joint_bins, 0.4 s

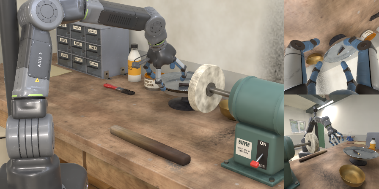R joints -98 22 -63 94 -140 -51 135, 396 457 165, 24 46 -85, 32 79 52, 89, tips 0 -53 147, 53 0 146, 0 52 147, -52 0 147. Camera 322 -1141 632, -1 95 -32, 100 1 0

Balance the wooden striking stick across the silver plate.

57 79 71 166 73 145 133 152 128 128 128 128 128 128 128 128 128 128 128 128
